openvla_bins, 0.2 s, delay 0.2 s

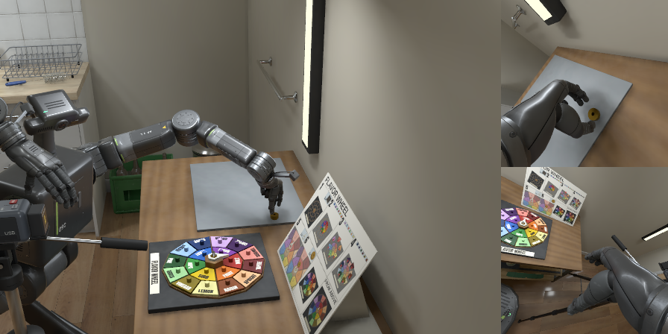R -453 65 1282, 1 90 44, 96 11 -25, 96, tips 15 -12 123, 21 106 124, 4 106 125, -13 107 122, -28 104 102. L 81 133 1912, 1 90 43, -30 41 -86, 41, tips 15 -19 124, 23 -75 126, 6 -75 125, -10 -40 67, -21 -39 59. Base. Camera 997, -1 -90 -43

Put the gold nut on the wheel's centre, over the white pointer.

128 128 128 128 128 128 255 128 128 128 128 128 128 128 128 128 128 128 128 128 128 128 128 129 128 128 128 128 110 128 128 128 128 128 128 128 128 128 128 128 128 128 128 128 128 128 128
